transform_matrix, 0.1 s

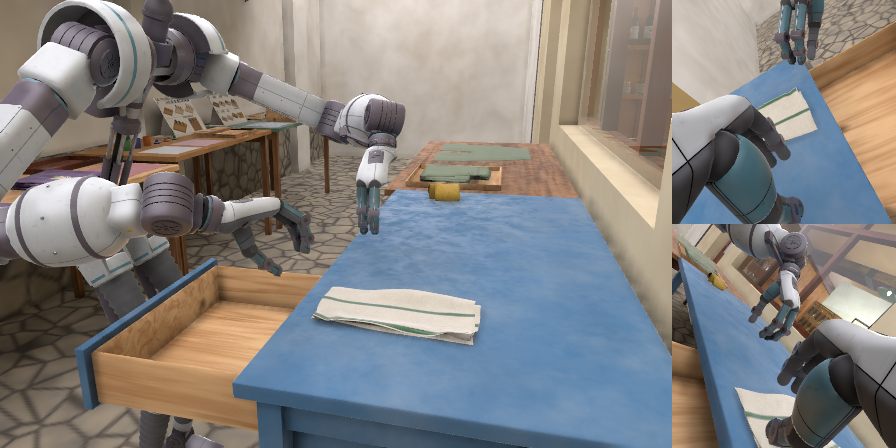R 562 -354 930, 43 32 -85, 49 71 51, 44, tips 21 26 153, 30 90 154, 6 90 154. L 664 -100 933, -1 0 -100, -13 99 0, 50, tips 22 -23 153, 30 -93 155, 6 -94 154. Base. Camera 929 -1255 1272, -27 92 -28, 96 28 -2
right matrix: -0.763 0.486 0.426 0.562 0.629 0.709 0.318 -0.354 -0.148 0.510 -0.847 0.930; gripper: 0.044; thumb: 0.021 0.026 0.153; index: 0.030 0.090 0.154; middle: 0.006 0.090 0.154
left matrix: -0.991 -0.132 -0.010 0.664 -0.132 0.991 0.003 -0.100 0.010 0.004 -1.000 0.933; gripper: 0.050; thumb: 0.022 -0.023 0.153; index: 0.030 -0.093 0.155; middle: 0.006 -0.094 0.154
base: 0.000 0.000 0.000

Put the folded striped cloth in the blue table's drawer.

right matrix: -0.806 0.462 0.370 0.602 0.572 0.767 0.289 -0.350 -0.150 0.445 -0.883 0.933; gripper: 0.050; thumb: 0.021 0.023 0.153; index: 0.030 0.093 0.154; middle: 0.006 0.093 0.154
left matrix: -0.992 -0.123 -0.001 0.664 -0.123 0.992 -0.006 -0.122 0.002 -0.005 -1.000 0.933; thumb: 0.022 -0.022 0.153
